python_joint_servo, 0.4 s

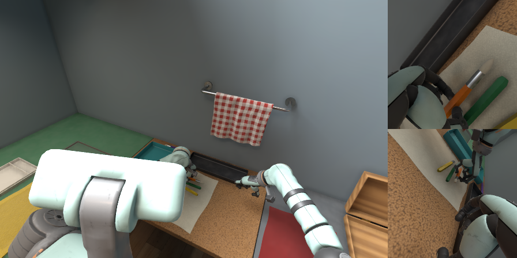R joints 75 48 -51 73 118 -75 -31, 624 -133 878, 14 -1 -99, 14 99 1, 30, tips 13 10 91, 13 69 91, 5 36 62. L joints 60 26 -28 78 62 -103 65, 632 136 810, -17 1 -99, -98 5 17, 5, tips 14 -25 90, 15 -49 92, 5 -37 53. Torso joints 185. Base. Camera 11 -152 1559, 76 34 -55, 43 -90 4
right.servo_j([1.300, 0.829, -0.891, 1.282, 2.063, -1.314, -0.535])
right.gripper.move(0.030)
right.move_thumb(0.013, 0.010, 0.091)
right.move_index(0.013, 0.069, 0.091)
right.move_middle(0.005, 0.036, 0.062)
left.servo_j([1.041, 0.458, -0.496, 1.367, 1.085, -1.795, 1.142])
left.gripper.move(0.005)
left.move_thumb(0.014, -0.025, 0.090)
left.move_index(0.015, -0.049, 0.092)
left.move_middle(0.005, -0.037, 0.053)
torso.move(0.185)
base.move(0.000, 0.000, 0.000)

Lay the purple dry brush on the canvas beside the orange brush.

right.move_thumb(0.012, 0.010, 0.091)
left.servo_j([1.071, 0.465, -0.476, 1.375, 1.124, -1.854, 1.168])
left.gripper.move(0.024)
left.move_thumb(0.013, -0.011, 0.091)
left.move_index(0.013, -0.065, 0.091)
left.move_middle(0.005, -0.037, 0.058)
